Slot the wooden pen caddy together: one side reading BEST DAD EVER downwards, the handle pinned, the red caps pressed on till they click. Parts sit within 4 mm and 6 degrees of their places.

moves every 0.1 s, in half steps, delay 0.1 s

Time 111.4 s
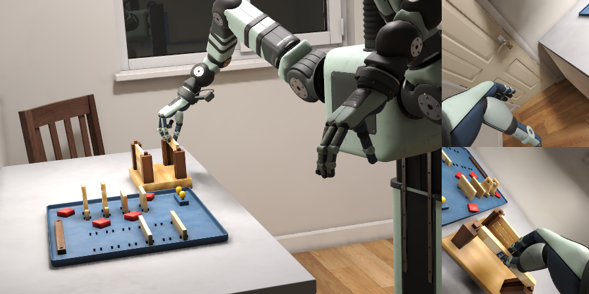C512 R460602765494600497404494471004t512530605i518547606m503547607r492534556e507513734 L546567526501600500587500550081t513510603i518411604m503411605r489410602e574489594

hold
hold
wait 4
R503508499
R504518498501500503500
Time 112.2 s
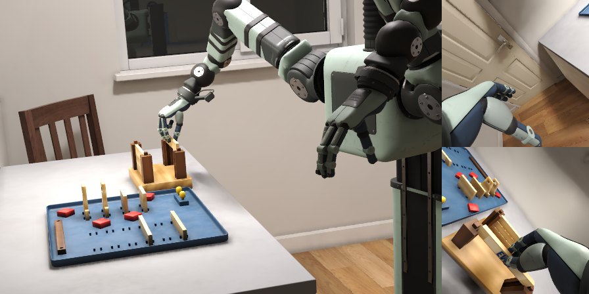C512 R460602765494600497404494471004t512530605i518547606m503547607r492534556e507514734 L546567526501600500587500550081t513510603i518411604m503411605r489410602e574489594

R503532499
R500542500
R501548498
R503546499
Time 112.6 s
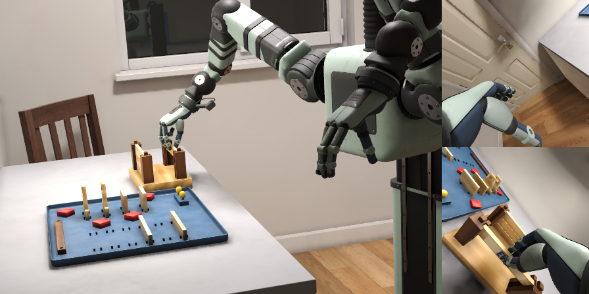C512 R460611764493600497404493471004t512530605i518547606m503547607r492534556e506519737 L546567526501600500587500550081t513510603i518411604m503411605r489410602e574489594

R503538499
R503530499
R503520499
R501512498
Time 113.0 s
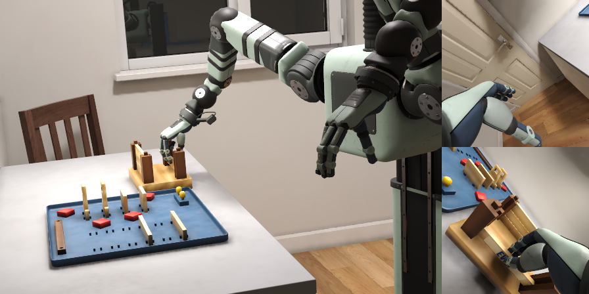C512 R460619764493600497404493471004t512530605i518547606m503547607r492534556e505523740 L546567526501600500587500550081t513510603i518411604m503411605r489410602e574489594

hold
hold
hold
Rt497493500i500504501m500505500
Rt498493499
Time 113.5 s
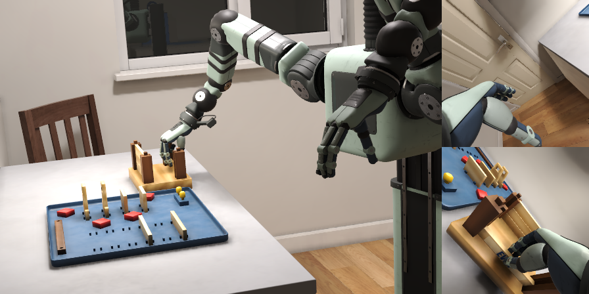C512 R460620764493600498404493471004t512530605i518547606m503547606r492534556e505524740 L546567526501600500587500550081t513510603i518411604m503411605r489410602e574489594

Rt499495499i499504501m501505500
Rt499492499i499504500m500505499
Rt499496499i500504500m500505499
Rt499498500i500504500m499505500
